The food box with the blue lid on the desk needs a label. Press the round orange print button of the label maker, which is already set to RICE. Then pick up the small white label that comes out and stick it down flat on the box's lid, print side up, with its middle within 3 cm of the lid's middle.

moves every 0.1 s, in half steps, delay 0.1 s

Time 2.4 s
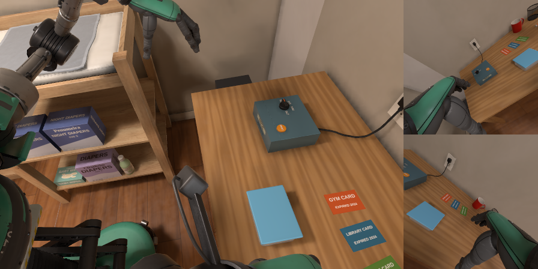C552 R519591257500600501599500515096t515488623i521606624m504606625r487607622l472604602e463582183 L476575371500600499401500484096t515512623i521394624m504394625r488393622l472396602e391578398

hold
Lm500502500
Li498500500m500519499r500511501l500502501
Li496500500m500544485r500542494l502524507
Li495500500m501555462r502563467l506554496
Lm502540457r503550448l507560468
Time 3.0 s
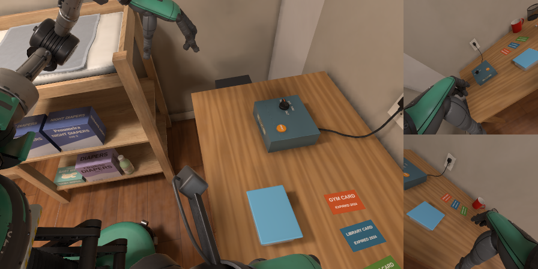C552 R519591257500600501599500515096t515488623i521606624m504606625r487607622l472604602e463582183 L476575371500600499401500484080t515512623i517394624m504440608r488439613l474424609e391578398

Li498500500m502517470l505538455
Ll501511465
Lm500501494l500500486
Li500501500m500500495r500499495l500499494
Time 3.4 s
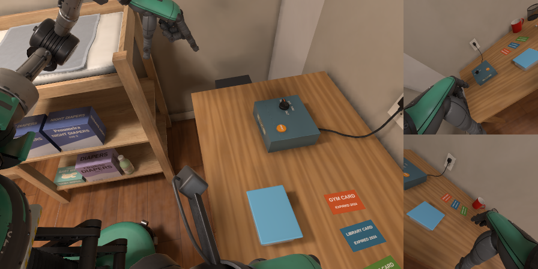C552 R519591257500600501599500515096t515488623i521606624m504606625r487607622l472604602e463582183 L476575371500600499401500484072t515512623i515395624m506457578r490461570l478462563e391578398

L511506496500496500500t500494501i500506501
L529518490498490501500t500489501i500509501
R500500500 L553534484496482501500t500488501i500509501
L571546477494476501500t500494500i500507500
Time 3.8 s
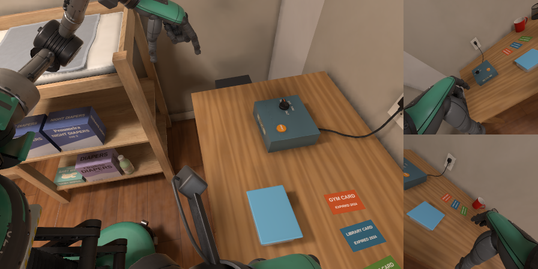C552 R518591257500600501599500515096t515488623i521606624m504606625r487607622l472604602e463582183 L482579369500600497402499478057t515502624i515404625m506457574r490460566l479461560e397580397

L582554474492474500500t500499500i500502500
L584554472491472502500t500489501i500512501m500500499r500500498l500499499
L584554472493472503500t500498500i500501500m500499500r499500500
L584554472494472501500m500500501
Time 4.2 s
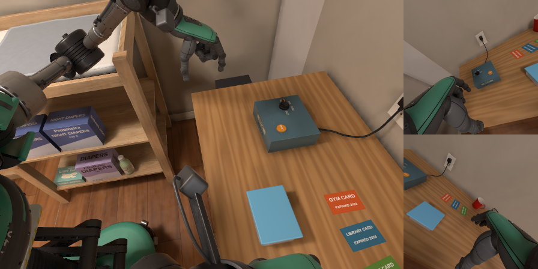C552 R519591257500600501599500515096t515488623i521606624m504606625r487607622l472604602e463582183 L499590364499600491409495460045t515494625i515413626m506456574r490460565l478461559e412585391

L584554472494472501500m500500501r500500501l501500501
L582554474492470500500
L582554474492470500500e560510454
L584554474494472501500e559508450
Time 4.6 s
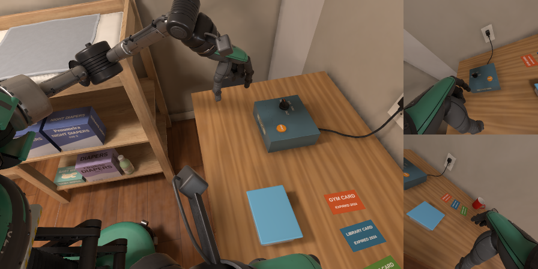C552 R519591257500600500599500515096t515488623i521606624m504606625r487607622l472604602e463582183 L516602358500599485419491442050t515498624i515408625m506456575r490460566l479461560e425589382

L584552474494472499500e560506444
L582554474494470499500e560508438
L575552476492470500500e553504438
L562554480492472500500
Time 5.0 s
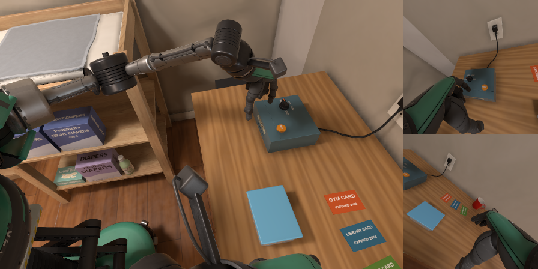C552 R519591257500600500599500515096t515488623i521606624m504606625r487607622l472604602e463582183 L533613352502598480432487428051t515498624i515408625m506456575r490460566l479461560e438590370

L549554485494476499500
L540558489496480499500
L528554492496484499500
L517544496496488499500
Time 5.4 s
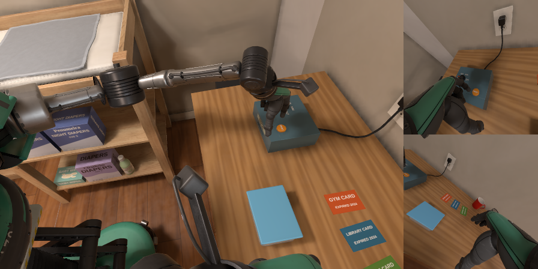C552 R519591257500600501599500515096t515488623i521606624m504606625r487607622l472604602e463582183 L542624349505597477443484419051t515498624i515408625m506456575r490460566l479461560e443592361

L507528497498492500500
L502512500
hold
hold
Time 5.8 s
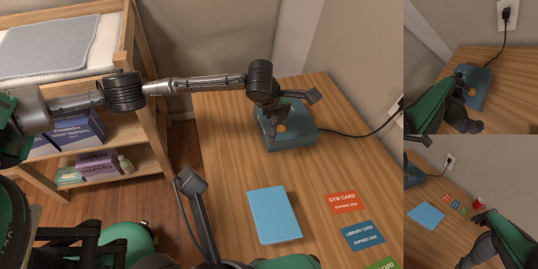C552 R519591257500600501599500515096t515488623i521606624m504606625r487607622l472604602e463583183 L543628349506597476446483417051t515498624i515408625m506456575r490460566l479461560e444593359

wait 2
L500502500
L502514499
L505526497
L502528499
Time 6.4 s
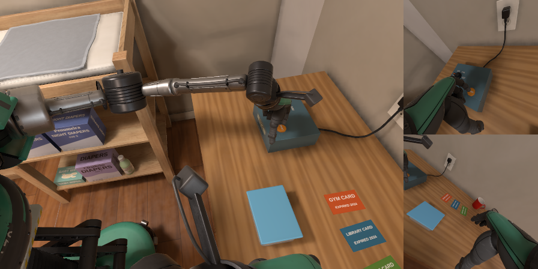C552 R519591257500600501599500515096t515488623i521606624m504606625r487607622l472604602e463583183 L543631349505597476446483417051t515498624i515408625m506456575r490460566l479461560e444594358

L500520500
L500514500
L500510500
L500510500
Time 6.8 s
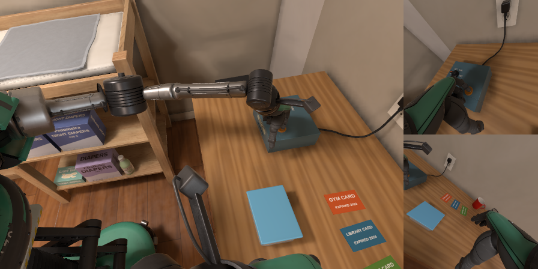C552 R519591257500600501599500515096t515488623i521606624m504606625r487607622l472604602e463583183 L544634349506597476446483417051t515498624i515408625m506456575r490460566l479461560e444595358

L500508500
Li499500500
hold
hold
L491490502500492498500t500498499i500505496
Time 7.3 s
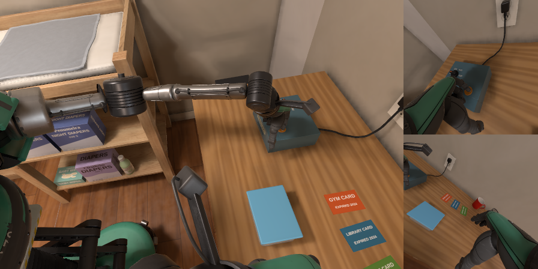C552 R518591257500600501599500515096t515488623i521606624m504606625r487607622l472604602e463583183 L544635349506597477446484417050t515498624i515408625m506456575r490460566l479461560e444596358

L482476506501486496500t500493494i500510487
L475474513502478492500t500488485i501512483
L468484521503472488500t500489484i501509488
L461498526503468488500t500494490i501503495
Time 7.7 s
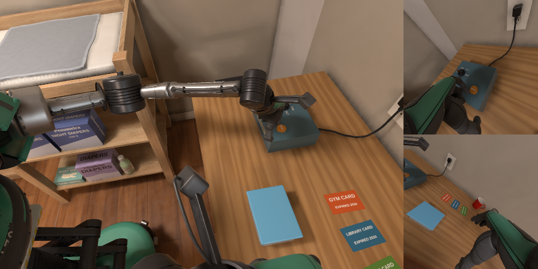C552 R519591257500600501599500515096t515488623i521606624m504606625r487607622l472604602e463583183 L539631351515597480458488410031t516486611i516422609m506456575r490460566l479461560e441597363

L458506531505468489500t500496495i500502499
L456514531505468489500t501495498i501505498m500500499r500500499l500500499
L458518531505470489500t500500499i500501500r500500499l500501500
L461524528505470489500t500500499r500501500
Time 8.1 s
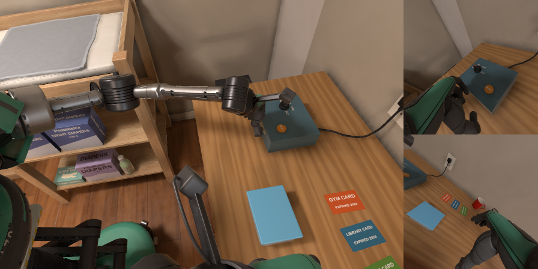C552 R519591257500600501599500515096t515488623i521606624m504606625r487607622l472604602e463583183 L531633358527595487478493403024t516481607i517426607m506456574r490460566l479461559e434602370

L464530524505468489500t500501500r500500501
L464536521505468489500e476518513
L466538521505470489500l500499500
L471534520504472491500
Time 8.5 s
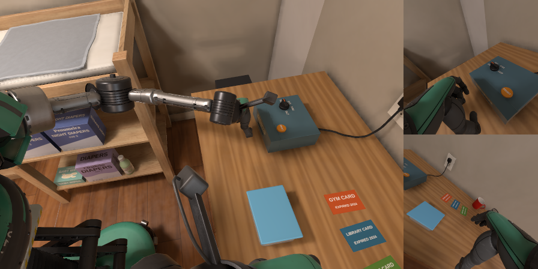C552 R519591257500600501599500515096t515488623i521606624m504606625r487607622l472604602e463582183 L525639362536593496498497400026t516482607i516425608m506456574r490460567l479462560e430606372

L476530517504476493500r500500499
L481522512502482492500
L486516507501488494500
L493506504
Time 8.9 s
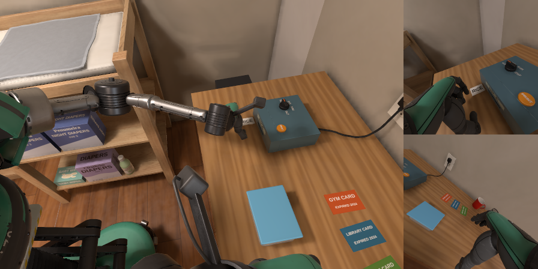C552 R519591257500600501599500515096t515488623i521606624m504606625r487607622l472604602e463582183 L520645366542591505514499401026t516482607i516425608m506456574r490460566l479461560e426610373

hold
hold
hold
L507506514
L514512530500498500500
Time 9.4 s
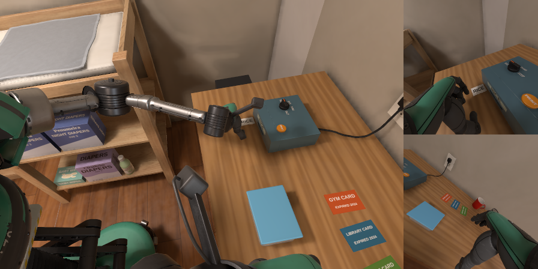C552 R519591257500600501599500515096t515488623i521606624m504606625r487607622l472604602e463582183 L520645367542591505514499401026t516482607i516425608m506456574r490460566l479461560e426610373

L522520546
L526524555502500500500
L525528553
L519530541
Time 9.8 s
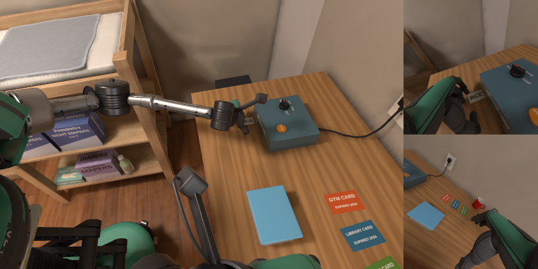C552 R519591257500600501599500515096t515488623i521606624m504606625r487607622l472604602e463582183 L524649375541591506515499401026t516482607i516425608m506456574r490460566l479461560e427610373

L512528527
L507524516
L503514507
hold
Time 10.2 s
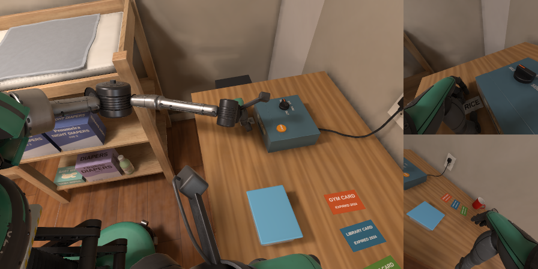C552 R519591257500600501599500515096t515488623i521606624m504606625r487607622l472604602e463582183 L527656381541591506515500401026t516482607i516425608m506456574r490460566l479461560e427610371

hold
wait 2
L500500500500498500500
L500502500500496500500
L502504500499494498500
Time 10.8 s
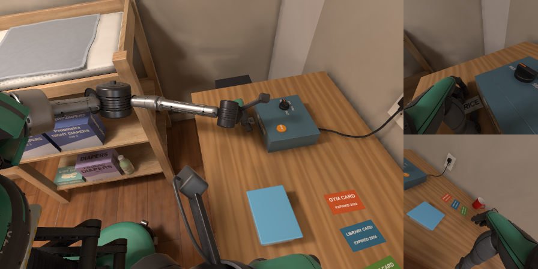C552 R519591257500600501599500515096t515488623i521606624m504606625r487607622l472604602e463582183 L527656382541591506516500401026t516482607i516425608m506456574r490460566l479461560e428611371

L500504500
L500504500
L500504502
hold
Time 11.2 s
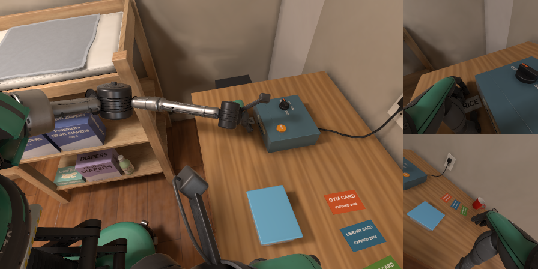C552 R519591257500600501599500515096t515488623i521606624m504606625r487607622l472604602e463582183 L528657382542590507518499402026t516482607i516425608m506456574r490460566l479461560e428611370

hold
hold
L500504500t501495500i501505500
L500504500502500500500
hold
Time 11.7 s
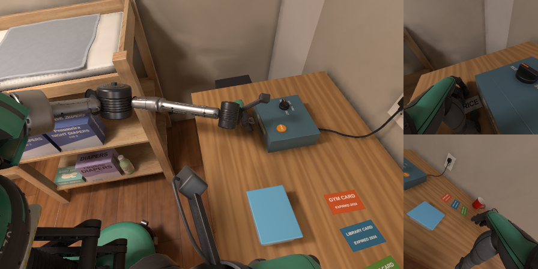C552 R518591257500600501599500515096t515488623i521606624m504606625r487607622l472604602e463582183 L528657382542590507518499402023t517480606i517427607m506456574r490460566l479461560e428611370

Li500505500
Li500505500
L500504502500500502500t499500500i500505500
Lt499503500i501505500m500500501
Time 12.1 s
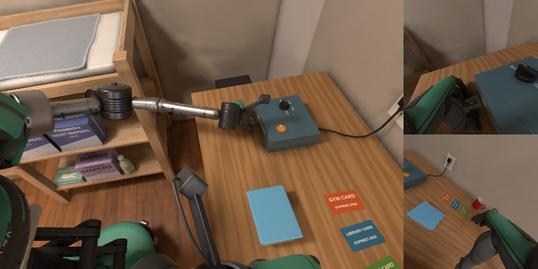C552 R518591257500600501599500515096t515488623i521606624m504606625r487607622l472604602e463582183 L528657381542591507518499402017t518478606i517434608m506456574r490460566l479461560e428611370

Li501505500
Li501505500
Li500505501
L498504500t499500501i499500500
Lt499496500i500502499m500500498r500500499l500500498
